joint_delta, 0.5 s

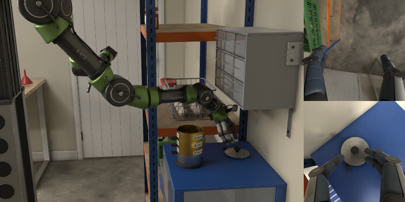R joints -11 33 55 9 -40 125, 779 -122 67, 39 -32 -87, -64 -77 0, 49, tips 0 -33 145, 12 33 146, -12 33 147. L joints 64 32 69 -40 -114 -77, 260 739 106, 0 0 -100, -100 0 0, 126, tips 0 75 145, 12 -74 147, -12 -74 147. Torso joints 742. Base. Camera 253 -1324 578, 15 95 -26, 99 -16 -2

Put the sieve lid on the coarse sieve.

R509522432521544473492t500504500i500495500m500495500 B500500500
